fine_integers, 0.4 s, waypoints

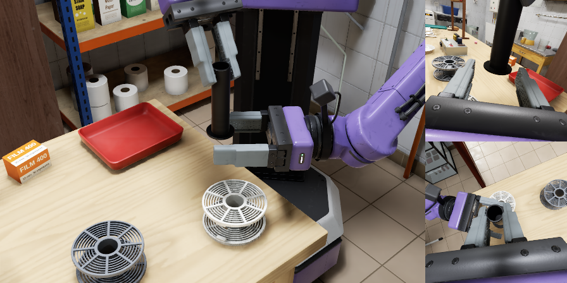R 620 -81 217, 55 34 -77, 53 -85 0, 24. L 623 -79 112, 17 -99 3, -99 -17 0, 65. Camera 1188 -20 539, -79 -10 -61, -12 99 -1
62019,-8064,21650,-26822,-7636,-9761,2364,62260,-7897,11226,13129,-11077,13488,6500

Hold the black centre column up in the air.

62015,-8080,21659,-26825,-7631,-9766,0,62297,-7913,11259,13124,-11081,13496,2814
